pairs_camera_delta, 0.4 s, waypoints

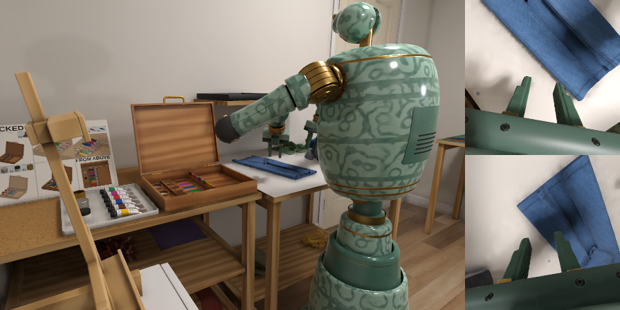R 371 -37 1345, -23 93 30, -93 -12 -36, 34. L 190 -4 1269, 4 81 58, 96 13 -23, 34. Base. Camera 397, 0 -97 -23

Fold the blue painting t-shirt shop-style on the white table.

R: position x=+2 y=+28 z=-5 rotation rx=-10.4 ry=+22.2 rz=+8.2 | L: position x=+38 y=+23 z=-4 rotation rx=+0.3 ry=+12.2 rz=+5.3 grip=+1 | base forward=+0 left=+0 turn_left=+0.0
